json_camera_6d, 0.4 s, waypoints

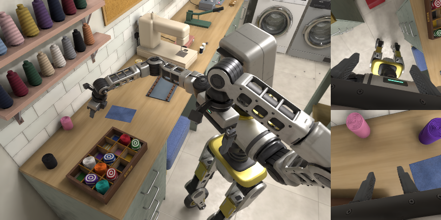R -372 11 1216, -37 58 73, 33 -65 68, 48. L 128 69 653, -1 70 71, -48 -63 61, 110. Base. Camera 993, 1 -70 -71
{"right": {"position": [-0.372, 0.011, 1.216], "rotation": [-0.868, -0.494, -0.045, 0.334, -0.650, 0.682], "gripper": 0.048}, "left": {"position": [0.128, 0.069, 0.653], "rotation": [-0.876, 0.335, -0.346, -0.481, -0.627, 0.612], "gripper": 0.110}, "base": [0.000, 0.000, 0.000]}

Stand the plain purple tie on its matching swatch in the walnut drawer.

{"right": {"position": [-0.393, -0.096, 1.334], "rotation": [-0.827, -0.553, 0.104, 0.489, -0.615, 0.618], "gripper": 0.048}, "left": {"position": [0.128, 0.068, 0.653], "rotation": [-0.876, 0.335, -0.346, -0.481, -0.627, 0.612], "gripper": 0.110}, "base": [0.000, 0.000, 0.000]}
